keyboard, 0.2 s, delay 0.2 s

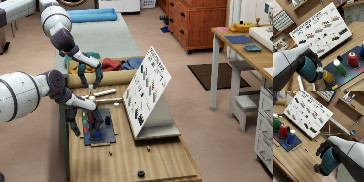R -211 790 1402, 0 100 0, 93 0 37, 33, tips 21 31 153, 33 84 154, 9 85 154. L -231 795 1853, 1 100 -1, -99 1 -11, 17, tips 21 -36 154, 34 -75 155, 9 -73 155. Base. Camera 971, -1 41 91, 100 2 0

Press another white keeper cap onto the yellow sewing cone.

R> x1 L> f11 x15
